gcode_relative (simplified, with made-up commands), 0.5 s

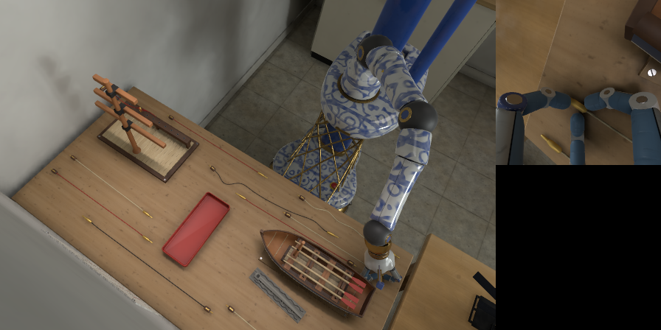R 590 385 4, 5 44 -89, -11 -89 -45, 20, tips 0 -19 132, 15 8 131, -16 8 131. Base. Camera 1043 90 1152, -42 -22 -88, -55 83 6

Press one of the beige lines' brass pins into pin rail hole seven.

G91 G1 X-0.5 Y0.1 Z-1.5 A0.0 B0.0 C0.0 S9.8
M100 (thumb) 0.0 1.8 0.0
M100 (index) -7.1 -4.7 -1.2
M100 (middle) 7.1 -4.4 -0.9
